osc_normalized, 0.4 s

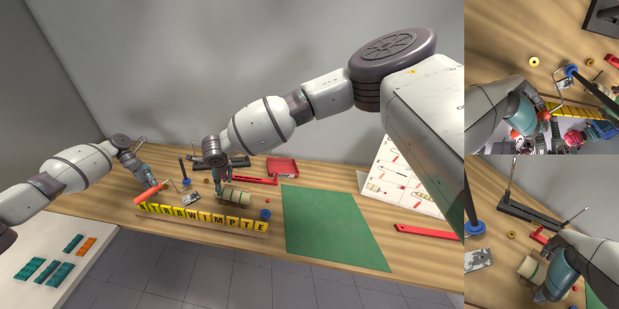R 678 -28 900, -23 0 -97, 90 -39 -21, 78, tips 21 9 153, 30 107 154, 6 107 155. L 683 260 926, -75 -66 -6, -5 -4 100, 21, tips 20 -36 153, 30 -77 154, 6 -78 154. Base. Camera 205 -10 1448, 78 -10 -62, -13 -99 0

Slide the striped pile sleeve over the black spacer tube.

[-0.002, -0.002, -0.060, 0.000, 0.000, 0.000, -0.32, 0.000, 0.000, 0.000, 0.000, 0.000, 0.000, 0.000, 0.000, 0.000, 0.000, 0.000, 0.000, 0.000, 0.000, 0.000, 0.91, 0.000, 0.000, 0.000, 0.000, 0.000, 0.000, 0.000, 0.000, 0.000, 0.000, 0.000, 0.000]
